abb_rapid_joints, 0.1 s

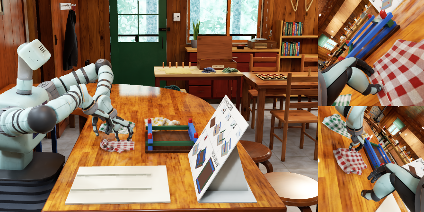R joints 95 76 -62 136 105 -81 77, 416 -112 1111, 0 0 -100, 82 57 0, 30, tips 12 18 104, 18 61 105, 3 61 105. L joints 114 54 -101 126 90 -92 143, 476 101 1013, 0 0 -100, -98 -22 0, 33, tips 13 -16 104, 18 -62 105, 4 -63 105. Torso joints 259. Base. Camera 695 -1695 1626, -3 97 -24, 100 3 0
T_ROB_R: MoveAbsJ [95.0,75.5,-61.8,136.5,104.5,-80.5,77.1], vmax, fine, tool0;
T_ROB_R: g_MoveTo 30.3;
T_ROB_R: Set_thumb [12.4,18.0,104.1];
T_ROB_R: Set_index [17.7,60.7,105.1];
T_ROB_R: Set_middle [3.0,61.0,105.0];
T_ROB_L: MoveAbsJ [114.0,53.7,-101.4,126.3,90.1,-91.5,142.7], vmax, fine, tool0;
T_ROB_L: g_MoveTo 33.2;
T_ROB_L: Set_thumb [12.8,-16.4,104.5];
T_ROB_L: Set_index [17.5,-61.8,105.4];
T_ROB_L: Set_middle [3.8,-62.5,105.0];
Set_torso [258.8];
Set_base [0.0,0.0,0.0];

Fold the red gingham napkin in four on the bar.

T_ROB_R: MoveAbsJ [95.0,75.5,-61.8,136.4,104.6,-80.5,77.0], vmax, fine, tool0;
T_ROB_R: g_MoveTo 30.5;
T_ROB_R: Set_thumb [12.5,17.6,104.3];
T_ROB_R: Set_index [17.3,60.1,105.6];
T_ROB_R: Set_middle [3.0,61.1,105.0];
T_ROB_L: MoveAbsJ [113.7,53.6,-101.5,126.2,89.8,-91.5,142.8], vmax, fine, tool0;
T_ROB_L: g_MoveTo 25.3;
T_ROB_L: Set_thumb [12.8,-21.4,104.5];
T_ROB_L: Set_index [17.5,-56.9,105.4];
T_ROB_L: Set_middle [3.8,-58.6,105.0];
Set_base [0.0,0.1,0.0];
